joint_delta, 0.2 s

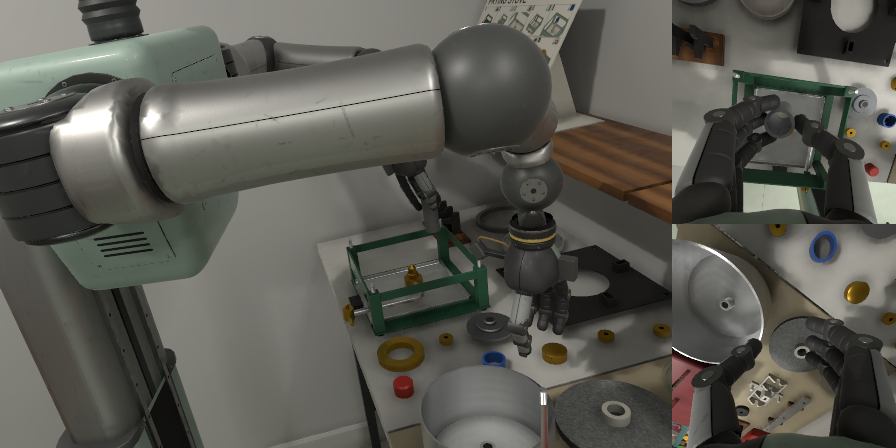R joints 93 5 -111 82 -70 6 115, 525 8 956, -2 -1 -100, 62 79 -2, 49, tips 0 -35 145, 23 32 146, 0 33 146, -23 33 147. L joints 95 89 -105 127 -69 -20 -130, 432 440 1011, 31 7 -95, 26 -96 1, 27, tips 0 19 143, 23 -13 144, 0 -25 147, -23 -13 144. Torso joints 841. Base. Camera 338 -659 1448, -9 92 -38, 99 3 -17

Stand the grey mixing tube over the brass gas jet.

R500500500499500500500499t500499500i500500500m500500500r500500500 L478544504609484467540485t500492497i500500500m500516495r500499500 B500500500
